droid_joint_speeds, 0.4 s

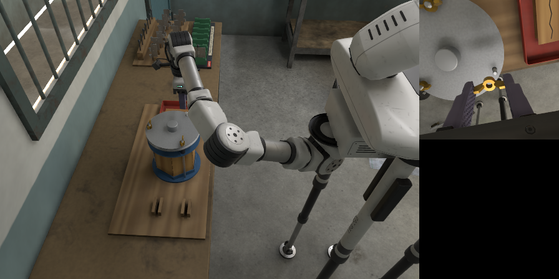R joints -26 114 75 93 65 103 -71, 682 -209 1101, 0 1 -100, -3 -100 -1, 39. Torso joints 599. Camera 585 653 1829, 0 -68 -73, -100 -2 1

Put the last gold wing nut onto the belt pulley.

[0.02, -0.01, 0.02, 0.05, 0.01, -0.05, -0.06, 0.74, 0.000]
